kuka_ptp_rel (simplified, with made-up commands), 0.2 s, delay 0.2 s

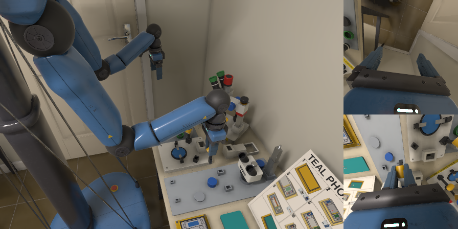R joints 5 9 103 0 -112 1, 483 -250 149, 0 0 -100, 10 99 0, 20. L joints 18 9 106 0 -115 -18, 457 335 162, 0 0 -100, 0 100 0, 94. Torso joints 726. Base. Camera 160 -731 801, 26 72 -65, 94 -35 -1

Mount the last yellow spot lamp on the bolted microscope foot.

R: PTP_REL {A1 -3.39, A2 -1.40, A3 1.15, A4 -0.15, A5 0.18, A6 18.01}
R: GRIP(0.1)
